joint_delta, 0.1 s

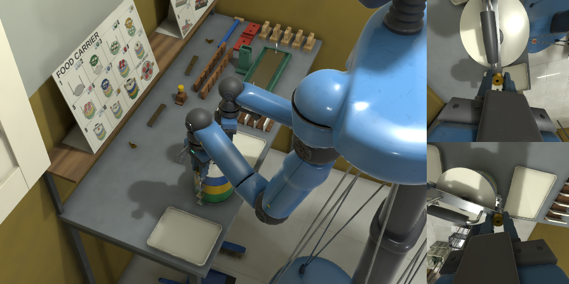R joints -22 11 100 1 -111 -9, 466 -54 1001, 0 2 -100, 52 -85 -1, 25. L joints -16 9 102 1 -111 -91, 470 102 1000, 1 -1 -100, -96 29 -1, 25. Torso joints 827. Base. Camera -155 964 2315, 37 -56 -74, -83 -56 0

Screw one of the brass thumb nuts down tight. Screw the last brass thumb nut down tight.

R502501499497499777495 L502500499499502217495 B500500500
